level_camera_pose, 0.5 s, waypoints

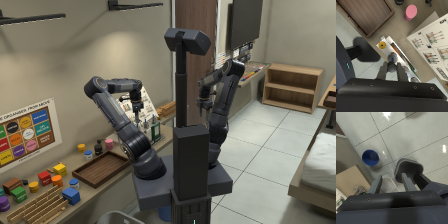R 210 784 1645, 0 100 0, 56 0 -83, 55. L -207 760 1572, -1 100 0, -16 0 99, 25. Base. Camera 982, -1 41 91, 100 2 0
R553696661500600500556500417055 L448690643499600500484500599025 B500500500

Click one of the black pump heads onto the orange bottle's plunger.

R553696661500600500556499417055 L448690643499600500484500599000
